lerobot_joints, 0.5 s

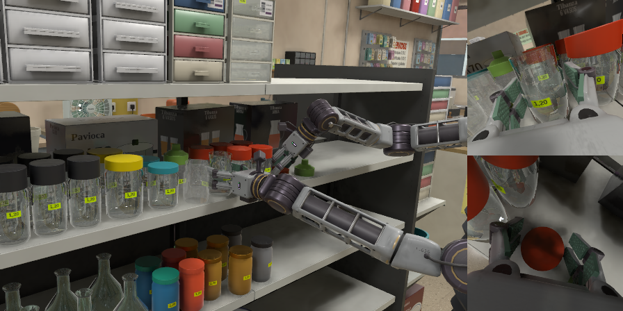R joints 67 38 -59 94 -141 89 61, 738 -222 1115, 58 -18 -79, -29 -96 0, 84. L joints 45 4 -25 65 -111 22 -46, 872 -5 1141, 80 -61 0, -61 -80 0, 77. Torso joints 422. Camera 652 1107 1435, 16 -96 -21, -98 -17 4
{"right_j1.pos": 67.4, "right_j2.pos": 37.8, "right_j3.pos": -59.5, "right_j4.pos": 93.9, "right_j5.pos": -141.2, "right_j6.pos": 88.9, "right_j7.pos": 60.9, "right_grip.pos": 75, "left_j1.pos": 45.5, "left_j2.pos": 4.2, "left_j3.pos": -25.3, "left_j4.pos": 64.7, "left_j5.pos": -111.1, "left_j6.pos": 21.7, "left_j7.pos": -45.6, "left_grip.pos": 69, "t1.pos": 421.7}

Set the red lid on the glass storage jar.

{"right_j1.pos": 67.3, "right_j2.pos": 37.7, "right_j3.pos": -59.5, "right_j4.pos": 93.8, "right_j5.pos": -141.4, "right_j6.pos": 88.8, "right_j7.pos": 61.0, "right_grip.pos": 53, "left_j1.pos": 45.6, "left_j2.pos": 4.3, "left_j3.pos": -25.3, "left_j4.pos": 64.7, "left_j5.pos": -112.5, "left_j6.pos": 22.2, "left_j7.pos": -44.0, "left_grip.pos": 53, "t1.pos": 421.7}
